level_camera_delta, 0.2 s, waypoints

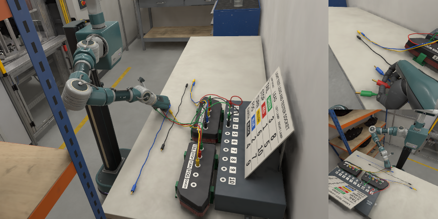R -91 764 1164, -13 89 44, 97 2 24, 0, tips 19 35 106, 19 57 108, 6 45 63, -10 42 56, -22 42 51. Base. Camera 788, -5 55 83, 100 10 0

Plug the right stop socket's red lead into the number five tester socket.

R500500500500500500499t501518489i503483488m500500500r500500500l500500499 B500500500
